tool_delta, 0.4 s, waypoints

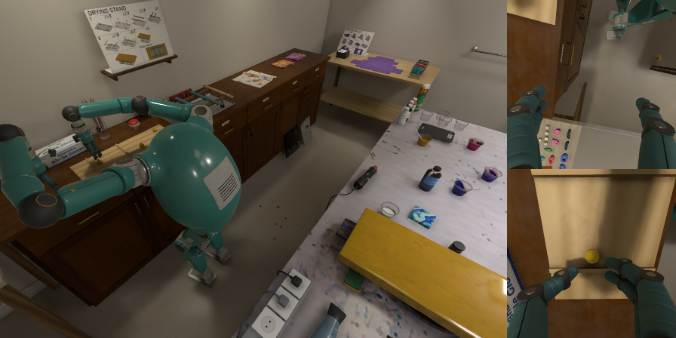R -822 795 987, 0 100 0, 80 0 -60, 38, tips 0 -28 146, 12 27 147, -12 27 147. L -754 665 625, -1 100 1, 87 1 -48, 126, tips 0 75 145, 12 -74 146, -12 -74 147. Base. Camera 1007, 0 67 74, 100 0 0

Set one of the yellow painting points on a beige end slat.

R500500507500500478501t500500500i500500500m500500500 L500500500i500500500 B500500500
